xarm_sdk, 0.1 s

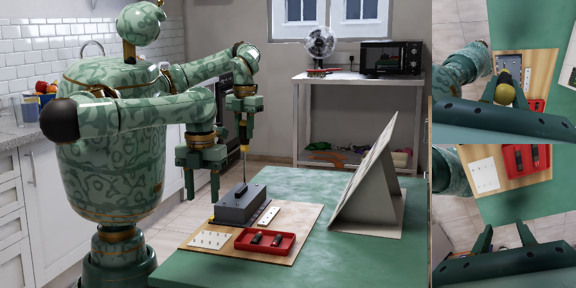R 417 -338 178, 0 1 -100, 99 -11 0, 50. L 412 102 225, -1 -1 -100, 93 -36 -1, 29. Base. Camera 768 -1375 568, -28 93 -24, 96 28 -3
right.set_servo_cartesian([417.1, -338.3, 177.6, 179.9, -0.4, 83.7])
right.set_gripper_position(386)
left.set_servo_cartesian([412.4, 102.0, 224.9, -179.5, 0.9, 68.7])
left.set_gripper_position(224)
base.move(0.0, 0.0, 0.0)

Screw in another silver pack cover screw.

left.set_servo_cartesian([412.9, 102.0, 220.2, -179.9, 1.2, 62.7])
left.set_gripper_position(0)
base.move(0.1, -0.1, 0.0)
